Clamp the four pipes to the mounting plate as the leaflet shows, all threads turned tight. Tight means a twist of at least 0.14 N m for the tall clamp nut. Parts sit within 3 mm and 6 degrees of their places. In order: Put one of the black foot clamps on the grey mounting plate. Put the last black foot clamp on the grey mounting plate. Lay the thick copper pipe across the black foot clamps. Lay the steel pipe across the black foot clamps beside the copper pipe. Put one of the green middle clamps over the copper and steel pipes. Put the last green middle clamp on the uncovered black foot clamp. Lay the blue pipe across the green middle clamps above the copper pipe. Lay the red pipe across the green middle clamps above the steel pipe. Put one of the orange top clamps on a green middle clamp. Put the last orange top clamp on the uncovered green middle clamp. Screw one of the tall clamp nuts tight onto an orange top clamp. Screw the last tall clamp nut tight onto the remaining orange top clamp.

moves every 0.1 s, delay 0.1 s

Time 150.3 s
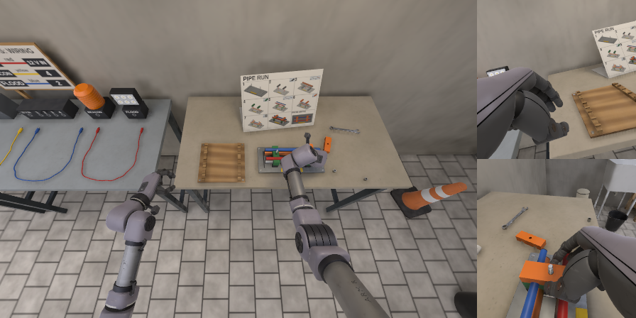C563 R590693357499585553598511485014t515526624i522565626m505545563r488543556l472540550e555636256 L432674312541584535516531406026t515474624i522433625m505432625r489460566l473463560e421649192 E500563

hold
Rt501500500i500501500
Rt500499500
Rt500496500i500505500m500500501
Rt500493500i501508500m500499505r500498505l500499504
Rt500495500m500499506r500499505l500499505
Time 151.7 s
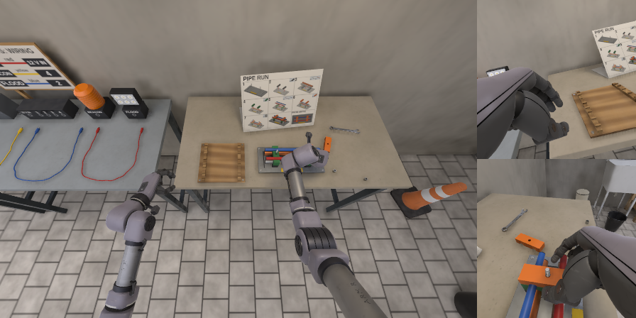C563 R590687354499585553598511485026t515518625i523575626m505543574r489540566l473538559e554640250 L432674312541584535516531406026t515474624i522433625m505432625r489460566l473463560e421649192 E500563

R511480463500506499500
R520484463500510499500
R526486464500513499500
R528488466500514499500
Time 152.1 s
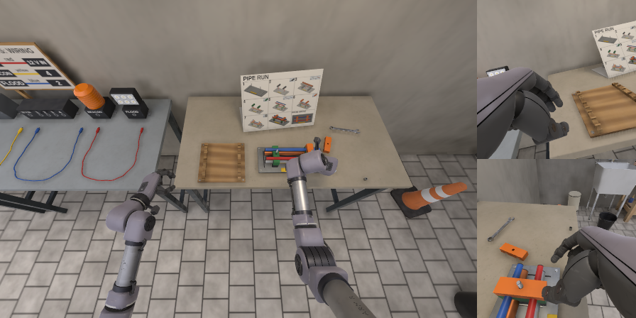C563 R596679339504585553596510476026t515518625i523575626m505543574r489540566l473538559e557646239 L432674312541584535516531406026t515474624i522433625m505432625r489460566l473463560e421649192 E500563

R526490469500514499500
R522491475499512500500
R518493480499509500500
R512495487500506499500
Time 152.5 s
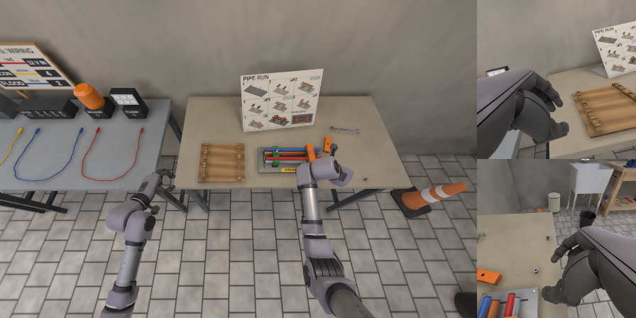C563 R606675327514585551591510459026t515518625i523575626m505543574r489540566l473538559e563648234 L432674312541584535516531406026t515474624i522433625m505432625r489460566l473463560e421649192 E500563

R505498493
hold
hold
hold
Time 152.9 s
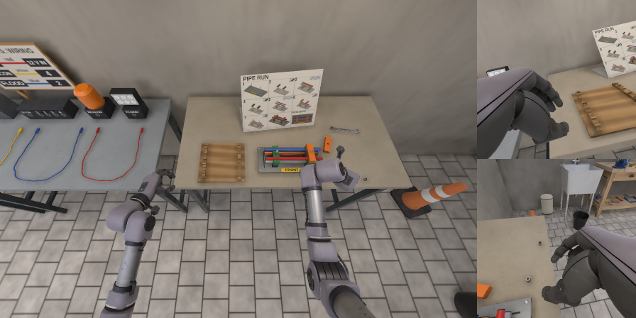C563 R608674324517584551589509455026t515518625i523575626m505543574r489540566l473538559e564648233 L432674312541584535516531406026t515474624i522433625m505432625r489460566l473463560e421649192 E500563

hold
B501499500
B508497500
B521494500
B536491501
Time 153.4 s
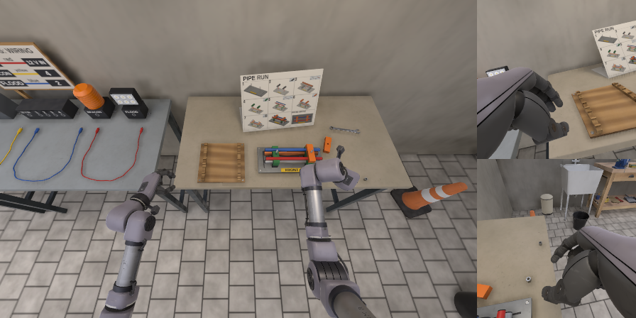C563 R608674324517585550589509455026t515518625i523575626m505543574r489540566l473538559e563648232 L432674312541585535516531406026t515474624i522433625m505432625r489460566l473463560e421648191 E500563

B549488501
B558486501
B561484501
B558485501
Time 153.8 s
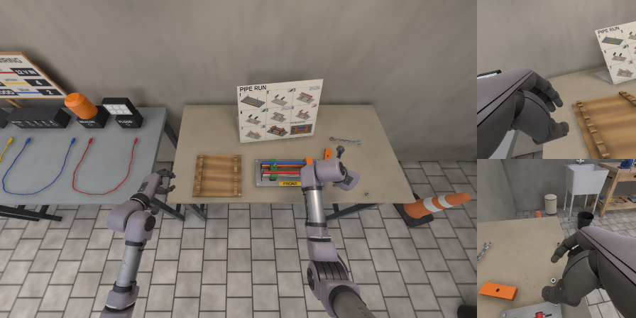C563 R608674324517584551589509456026t515518625i523575626m505543574r489540566l473538559e563648233 L432674312541584535516531406026t515474624i522433625m505432625r489460566l473463560e421649192 E500563

B549487501
B539490501
R500501499 B525494501
hold
